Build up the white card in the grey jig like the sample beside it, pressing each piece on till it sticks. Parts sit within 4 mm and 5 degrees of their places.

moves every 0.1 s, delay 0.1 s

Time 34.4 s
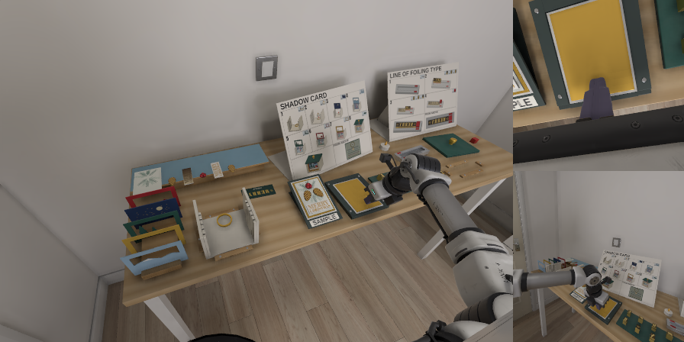C542 R591654378487593535594500534000e580594269

R500507501
R500506501
hold
R500505501
R500500500
R500494500
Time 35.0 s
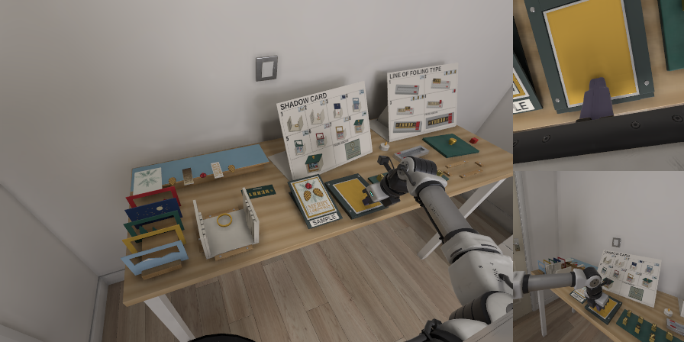C542 R591656379487593535594500534000e580595270

R497494511
R493498521
R493506518
R498509507
R500506501
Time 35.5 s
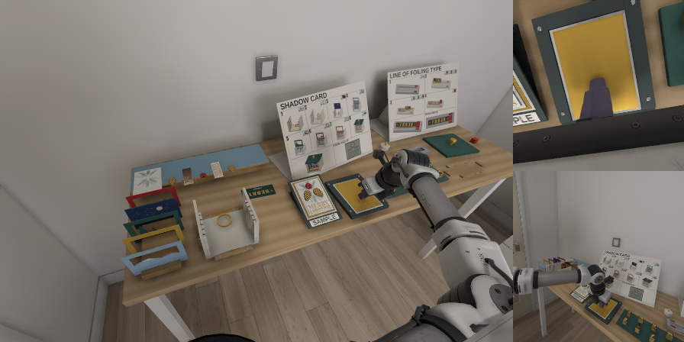C542 R588656384487593535594500534000e578594275

R501506500
hold
R501505500
R501500499
R501494500
R497494510
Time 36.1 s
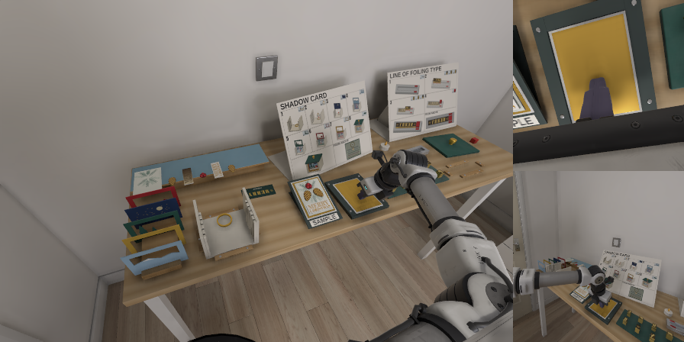C542 R588656385487593535594500534000e578594276

R493498520
R493506518
R497509508
R500506501
R500506501
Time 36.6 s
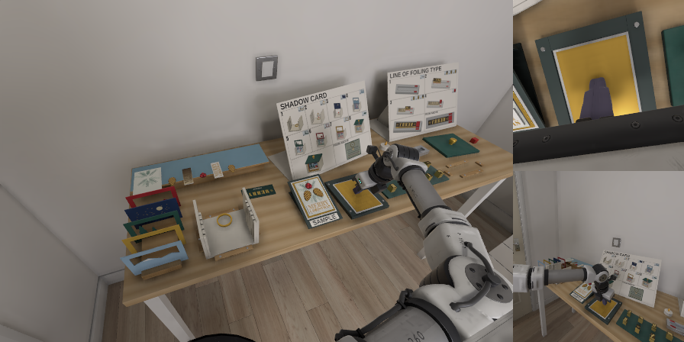C542 R586656391487593535594500534000e575594282

hold
R500505500
R500499499
R500494500
R496494511
R492499521
